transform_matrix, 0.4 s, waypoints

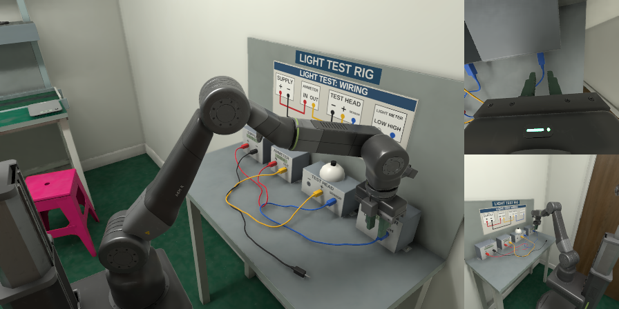R 627 -293 953, 14 1 -99, -1 -100 -1, 24. Base. Camera 16 -673 1537, 41 77 -49, 87 -49 -4
matrix: 0.990 -0.009 0.143 0.627 -0.011 -1.000 0.008 -0.293 0.143 -0.010 -0.990 0.953; gripper: 0.024
base: 0.000 0.000 0.000

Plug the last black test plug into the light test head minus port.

matrix: 0.886 -0.446 0.127 0.547 -0.442 -0.895 -0.060 -0.276 0.141 -0.003 -0.990 0.952
